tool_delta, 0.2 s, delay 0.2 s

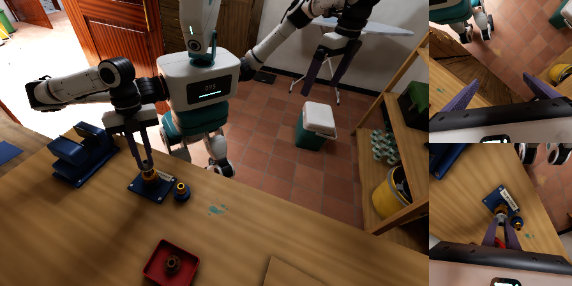R -187 478 363, 10 96 -26, 93 0 35, 20. L 368 340 589, 0 100 0, 88 0 47, 128. Base. Camera 606, 3 73 68, 100 -4 0

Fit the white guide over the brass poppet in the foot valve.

R505500519500500500493 B500500500
